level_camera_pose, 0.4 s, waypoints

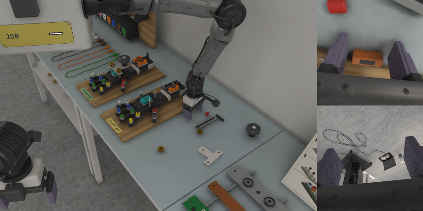R -295 622 386, 0 100 0, 99 0 12, 94. L 146 937 1005, 0 100 0, -67 0 -74, 62. Base. Camera 958, 0 67 74, 100 1 0
R426656347500600500599500512094 L537734501500600500433500426062 B500500500

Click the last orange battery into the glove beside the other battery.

L537734501501600500433500426022
